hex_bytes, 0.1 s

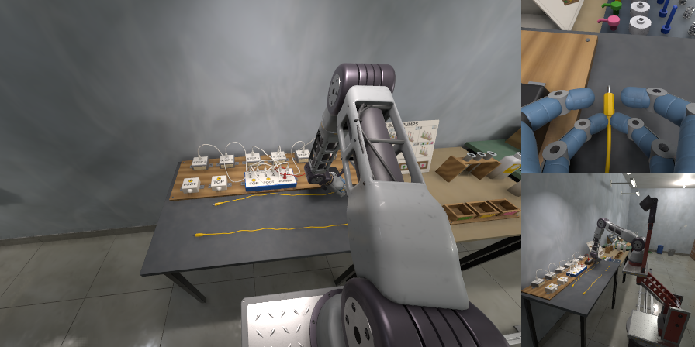R 416 658 563, 76 61 19, 25 0 -97, 22, tips 18 -19 131, 18 19 130, -18 9 145, -18 -8 145. Base. Head -6 45. Camera 692, 0 70 71, 100 0 0

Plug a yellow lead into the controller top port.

8757FC7A6800800800D26800800800800800800800800800800800800800800800800800
